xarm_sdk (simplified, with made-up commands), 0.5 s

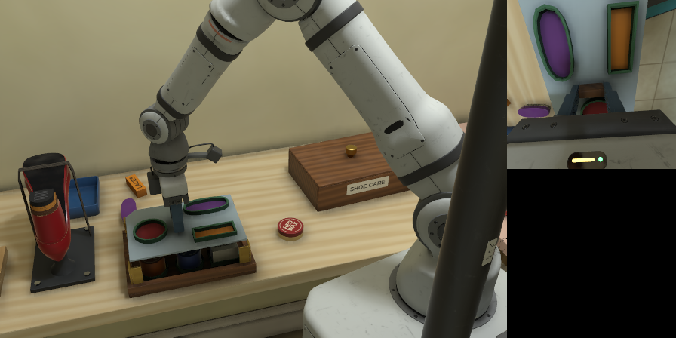R 483 299 101, 0 0 -100, -98 22 0, 39. Base. Camera -360 538 769, 75 -37 -54, -46 -89 -2
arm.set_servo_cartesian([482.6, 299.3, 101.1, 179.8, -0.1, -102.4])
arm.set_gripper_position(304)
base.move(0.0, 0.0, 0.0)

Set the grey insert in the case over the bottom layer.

arm.set_servo_cartesian([483.2, 299.5, 95.5, 179.8, 0.0, -101.9])
arm.set_gripper_position(213)
